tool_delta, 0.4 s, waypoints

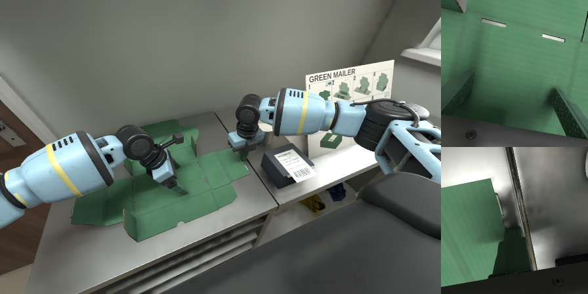R 85 480 425, 0 100 0, 92 0 39, 0. L -135 475 330, 34 93 15, 39 0 -92, 100. Base. Head -22 45. Camera 1392, 0 71 71, 100 0 0

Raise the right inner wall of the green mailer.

R502495480529500500500 L495501513499499500501 B500500500
